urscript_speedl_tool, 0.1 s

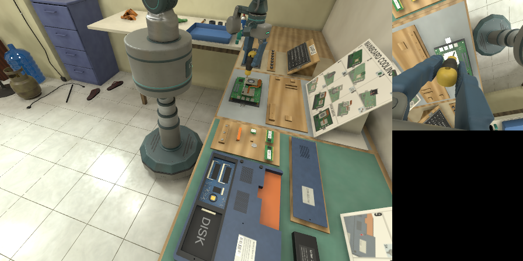R 224 345 756, 0 100 -1, -62 0 78, 32. Base. Camera 1360, 1 72 70, 100 -2 0

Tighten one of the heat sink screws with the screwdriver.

speedl(in_tool([-0.025, 0.010, 0.002, -0.03, 0.01, 1.96]), a=5)
rq_move(192)
set_base([0.000, 0.000, 0.00])
